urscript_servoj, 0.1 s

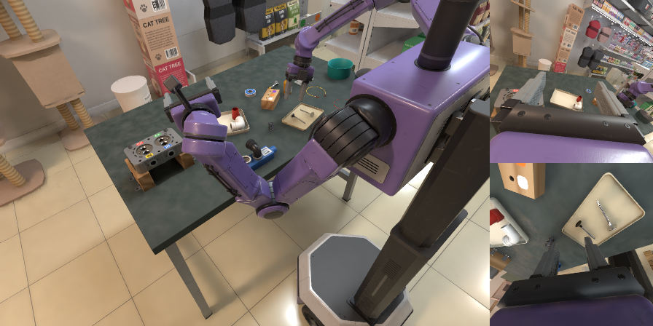R joints 125 22 41 97 -21 -55 -97, 499 -57 102, -7 32 -94, -52 -82 -24, 50. L joints 23 14 -122 138 29 127 -56, 398 413 365, 93 -35 -7, -34 -93 17, 94. Torso joints 761. Camera -159 646 695, 59 -39 -71, -61 -79 -8
servoj([2.1771, 0.3756, 0.7214, 1.6894, -0.3668, -0.9566, -1.6891]) # right
rq_move(120) # right
servoj([0.3981, 0.2427, -2.1263, 2.4135, 0.5059, 2.2229, -0.9803]) # left
rq_move(0) # left
set_torso([0.761])

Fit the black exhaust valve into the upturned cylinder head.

servoj([2.1382, 0.3275, 0.7467, 1.6678, -0.4887, -1.0050, -1.8834]) # right
